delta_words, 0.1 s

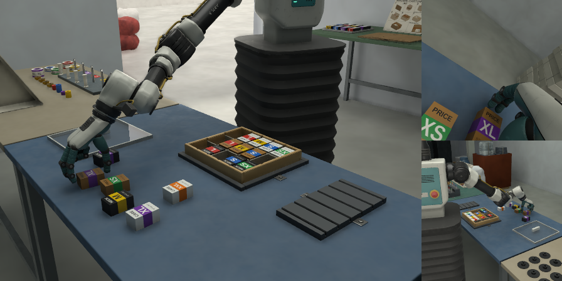R -308 466 952, 0 100 0, -85 0 -53, 71, tips 15 4 125, 24 90 125, 7 90 126, -10 40 66, -22 39 59. Base. Camera 499, -1 38 93, 100 2 0

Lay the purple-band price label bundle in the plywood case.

R right 0 close 7t500503500i500495500m500495500r500500500l501500500 B500500500
